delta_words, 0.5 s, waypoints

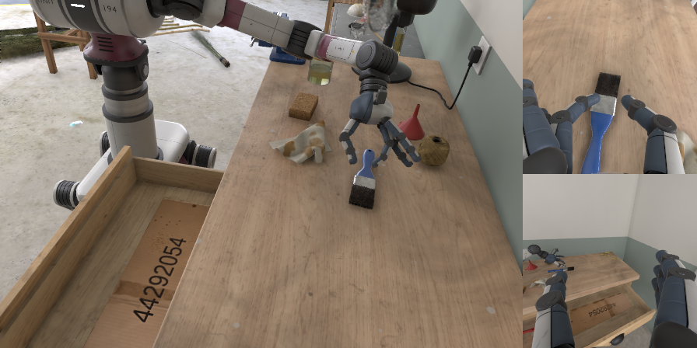R -434 163 770, 80 7 -60, -58 -16 -80, 126, tips 0 -75 145, 23 74 147, 0 74 147, -23 74 147. L 263 531 741, -10 69 -72, -99 2 16, 31, tips 0 26 145, 23 -102 129, 0 -22 147, -23 -98 133. Camera 1486, 4 62 78, 100 -6 0

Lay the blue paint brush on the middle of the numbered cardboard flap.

R right 0 L right 0 close 17t500491500i500500500m500509500r500496496
